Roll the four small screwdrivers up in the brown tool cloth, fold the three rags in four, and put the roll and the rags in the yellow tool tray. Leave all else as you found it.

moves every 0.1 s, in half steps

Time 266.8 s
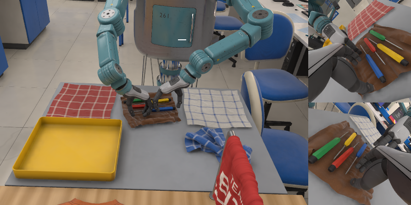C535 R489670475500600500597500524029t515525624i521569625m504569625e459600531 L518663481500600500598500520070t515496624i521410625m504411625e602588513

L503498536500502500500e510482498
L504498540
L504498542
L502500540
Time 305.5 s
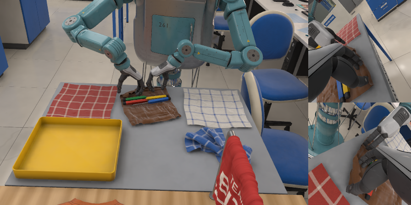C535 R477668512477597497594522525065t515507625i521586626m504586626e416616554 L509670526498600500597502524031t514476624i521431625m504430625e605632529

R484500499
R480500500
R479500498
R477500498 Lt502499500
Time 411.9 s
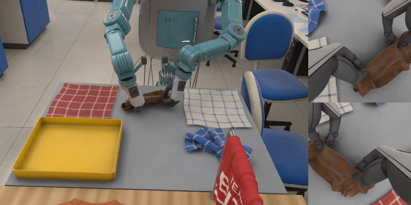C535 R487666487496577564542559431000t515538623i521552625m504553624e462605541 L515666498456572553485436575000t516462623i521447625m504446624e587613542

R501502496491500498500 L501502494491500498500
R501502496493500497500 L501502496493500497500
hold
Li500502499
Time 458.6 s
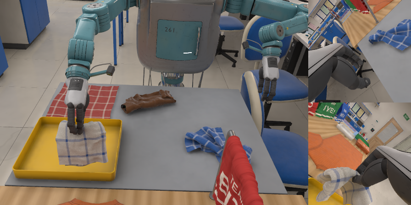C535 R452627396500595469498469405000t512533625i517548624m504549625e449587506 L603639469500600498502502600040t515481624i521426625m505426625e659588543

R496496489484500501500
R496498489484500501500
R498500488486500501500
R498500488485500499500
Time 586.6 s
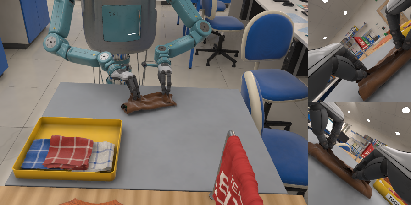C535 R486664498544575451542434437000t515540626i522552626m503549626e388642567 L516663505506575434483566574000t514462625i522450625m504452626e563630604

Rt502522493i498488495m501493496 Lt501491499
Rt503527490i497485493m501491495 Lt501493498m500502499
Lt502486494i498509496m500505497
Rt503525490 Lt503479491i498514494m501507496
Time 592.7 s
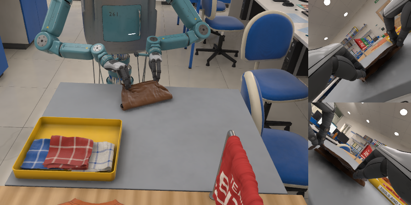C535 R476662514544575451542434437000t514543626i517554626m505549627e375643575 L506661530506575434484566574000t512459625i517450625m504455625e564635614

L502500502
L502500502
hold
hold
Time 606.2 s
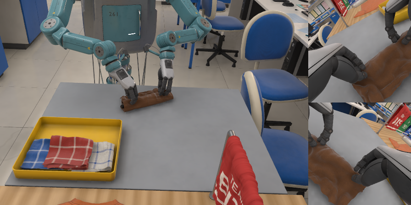C535 R482664491519598509558497418009t515536624i521559626m504561625e396616544 L512664508481598490467503594006t515463625i521443626m504442626e559623593

Rt500505500i500493500m500494500 Lt500495500i500506500m500506500
Rt500504500i500493500m500495500 Lt500495500i500506500m500506500
Rt500505500i500493499m500494500 Lt500495500i500506499m500506500
Rt500505500i500493498m500494500 Lt500494500i500506499m500506500
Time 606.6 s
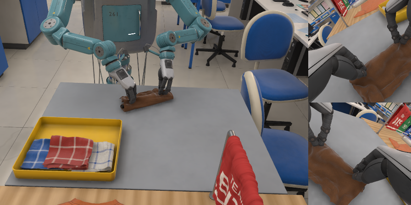C535 R482664491519598509558497418000t515539625i522552626m504554626e396616544 L512664508481598490467503594000t515459625i521448626m504449626e559623593

Rt500507500m500494500 Li500505498m500506499
Rt500507499m500494499 Lt500496499i500504499m500502499
Rt501506498m500498499 Lt501490497i499508497m500504498
Rt501512496i498492497m500495498 Lt501486496i499508497m500505498
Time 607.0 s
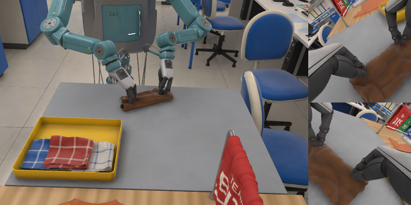C535 R482664491519598509558497418000t515540626i522551626m504551626e396616544 L512664508481598490467503594000t514459626i521451625m504452625e559623593

Rt501510497i499494498m500498498 Lt501490497i499505498m500502499
R500498500t501494501i500510502m500512501 L500498500t501507500i501488502m499486502
R500498500498498502500t501475500i500526502m500527501 L500498500502502498500t502522500i502469502m499466502
R500496500t501468499i500531500m500529500 L500496500501504496500t501533499i501460501m501465500
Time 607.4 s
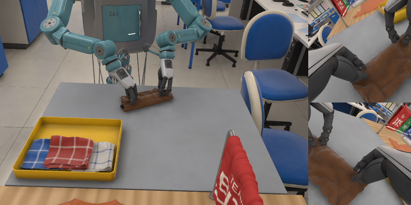C535 R482664491518598509558497419026t515527627i522567628m504569627e396615544 L512664508482598491468503595025t515471626i523433629m503430628e559623593

R500496500498496502500t500474498i499526498 Lt500530498i499474498
R500496500496496503500m500513498 L500496498501502496500i498486497m501487498
R500496498496496503500 L500494498501504496500t500508499
R502496500498496502500 L498494498501504496500
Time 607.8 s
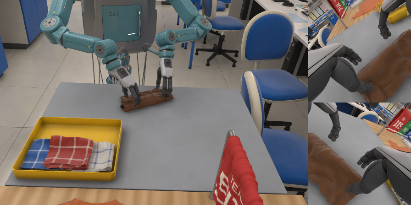C535 R481663491516598507560496420063t515508625i521586626m504586625e396615544 L512663508485599492470503595068t515495624i521412625m504411625e559622592

R502496500499496504500 L500496500501504496500
R502496500497498505500 L500496500501504496500
R500494500496498503500 L500496500503504495500
R500496500496496503500 L500496500503504495500
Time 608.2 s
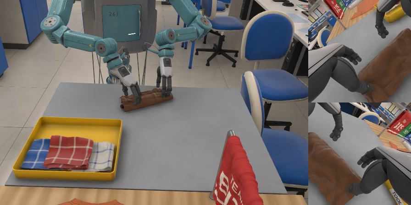C535 R482662491513599506562496422064t515507625i521586626m504587625e397614543 L512662508488599494473503596069t515495624i521411625m504411625e559621591

R500496498496496503500 L500496500501502496500
R500496500499496504500 L500496500501502496500
R500496500499496504500 L500494500501504496500
R500496500496496503500 L500496498501504496500
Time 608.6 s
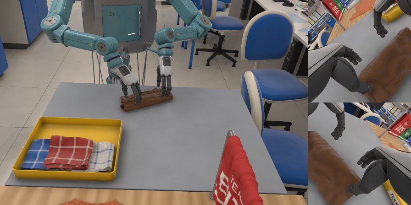C535 R482661491510599504565497424064t515507625i521586626m504587625e397613543 L512661508491599495476503597069t515495624i521411625m504411625e559620590

R500496500496498503500 L500496498501504496500
R500494498498498502500 L500496500501504496500
R502496500498496502500 L500496500501502496500
R502496500 L500496500501502496500
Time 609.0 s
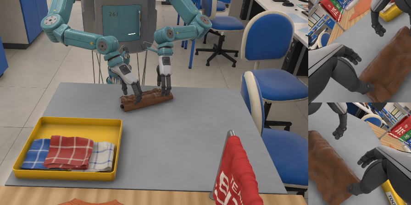C535 R482660491509600503566496425064t515507625i521586626m504587625e398612543 L512660508494600496478503597069t515495624i521411625m504411625e558619589

R500498500498498502500
hold
R500500500
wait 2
R500504498 L500504498
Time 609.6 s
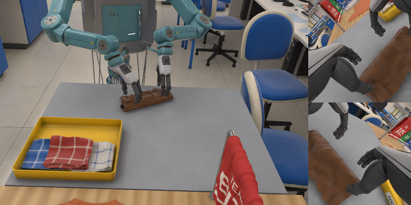C535 R482660491507600502567497426064t515507625i521586626m504587625e398612543 L512660508495600496478503598069t515495624i521411625m504411625e558619588

R502508498 L502508498
R502512498 L501512496
R501516496 L501516496
R501520496 L502518498
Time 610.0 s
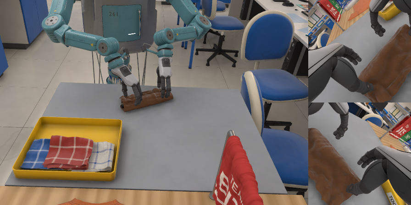C535 R482662490507600502567497426064t515507625i521586626m504587625e399613543 L512662507495600496478502598069t515495624i521411625m504411625e558620588

R502520500 L502520498
R500520500 L500522500
R500520500 L500522500
R500520500 L500522500
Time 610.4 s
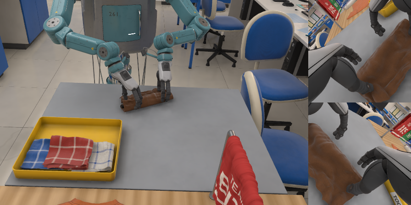C535 R482666490508600502567497426064t515507625i521586626m504587625e400615544 L513667507495600496478503598069t515495624i521411625m504411625e557622589

R500518500 L500518500
R500516500 L500514500
R500514500 L500512500
R500510500 L500510500
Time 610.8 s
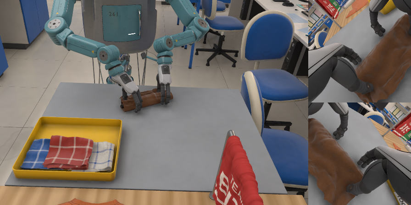C535 R482670490508600502567497426064t515507625i521586626m504587625e400616544 L513670507495600496478503598069t515495624i521411625m504411625e556623590

R500506500 L500506500
L500504500
hold
hold
Rt500506500i500496500m501495500 L500502500502502500500t500493500i500505500m500505500
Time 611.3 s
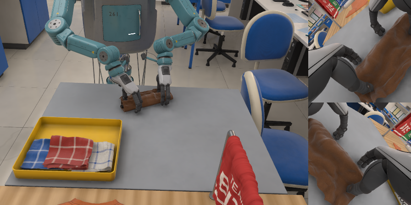C535 R482670490507600502567497426064t515507624i521586626m504587625e401616544 L513671507495600497479502598069t515495624i521411625m504411625e556623590

R498504502
Ri500496500m500495500 L500502500i500505500m500505500
R498504500502500502500t500505500i500495500m500495500 Lt500495500i500505500m500505500
Ri500495500m500495500 L500502502502498500500t500496500i500505500m500505500
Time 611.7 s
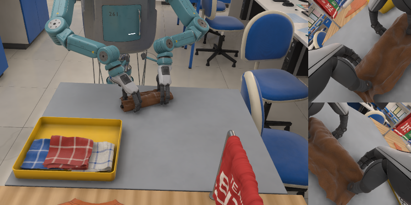C535 R482670490507600503567498426052t515512624i521580626m504580625e401616544 L512671507495600497479502598056t515489624i521418625m504417625e556623590

R500504500t500504500i500495500m500495500 Lt500496500i500505500m500505500
Rt500504500i500495500m500495500 L500502500502500502500t500496500i500505500m500505500
R500504502500500500500t500504500i500495500m500495500 Lt500496500i500505500m500505500
Rt500504500i500494500m500495500 Lt500496500i500505500m500505500
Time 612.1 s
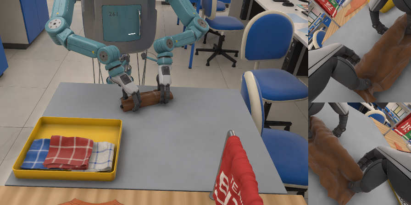C535 R482670490506600504567499426044t515515624i521574626m504573625e401616544 L513670507495600498479500598046t515484624i521424625m504423625e556623589

Rt500505500i500494500m500495500 Lt500496500i500505500m500505500
Rt500505500i500494500m500495500 Lt500496500i500505500m500505500
Rt500505500i500494500m500495500 Lt500496500i500505500m500505500
Rt500506500i500493500m500495500 Lt500496500i500505500m500505500
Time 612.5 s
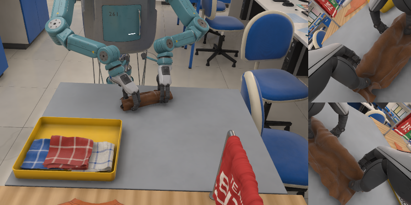C535 R482670490506600504567499426034t515518625i521567626m504567625e401616544 L513671507495600499479500598039t515482624i521428626m504428625e556623589

Rt500506500i500493500m500495500 Lt500495500i500506500m500505500
Rt500506500i500493500m500495500 Lt500495500i500506500m500505500
Rt500507499i500492499m500495500 Lt500494500i500507500m500505501
Rt500507499i500492499m500495500 Li500508499m500505500
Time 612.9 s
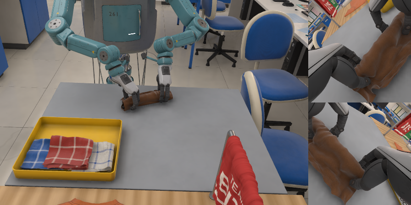C535 R482670490506600504567499426024t515522625i521560626m504562625e401616544 L513670507495600499479500598034t515481625i521431626m504434625e556623589

Rt500507500i500493500m500495500 Lt500498500i500505499m500505500
Ri500494500m500495500 Lm500506500
Rt500501500i500493499m500495500 Lm500506500
Ri500495499m500495500 Lm500506499
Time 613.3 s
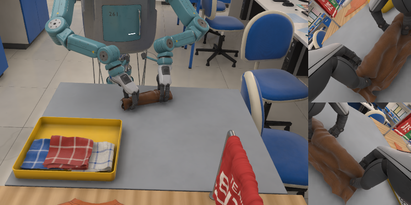C535 R482670490506600504567498426016t515524625i521555627m504555626e401616544 L513670507495600498479500598033t516483625i521433626m504437626e556623589

Ri500497499m500495500 Lm500507499
Rm500494500 Lm500507499
Rm500494499 Lt500490499i500505499m500503499
Rt500506499i500497499m500496499 Lt500483497i500508498m501505497
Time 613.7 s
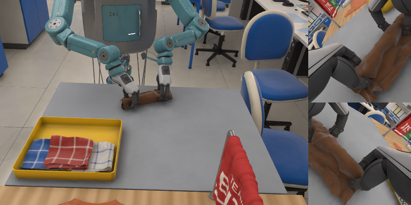C535 R482670490507600503567498426016t515521625i521553626m504552626e401616544 L513670507495600498479500598032t516484625i521434626m504438626e556623589

Rt501513498i500494498m500497498 Lt501477495i500512496m501507496
Rt501519496i499490496m500495497 Li500513496
Rt501523494i499487495m501494496
R498504500 Lt500491498i499508498m500503500
